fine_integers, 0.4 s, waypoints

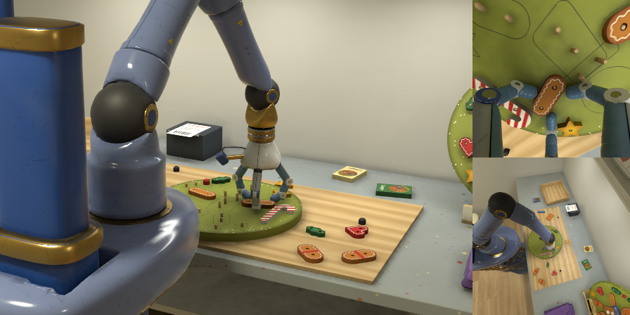R 475 -75 31, 0 0 -100, 97 25 0, 49, tips 0 -32 133, 28 16 133, -28 17 133. Base. Camera -1008 -715 650, 86 41 -30, 43 -90 2
47525,-7456,3116,19164,24846,-5,4859,0,-3232,13321,2750,1631,13270,-2806,1659,13345,0,0,0

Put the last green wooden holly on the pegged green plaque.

47400,-7800,5592,19336,24702,1,4972,0,-3261,13363,2830,1662,13273,-2858,1679,13363,7,5,0
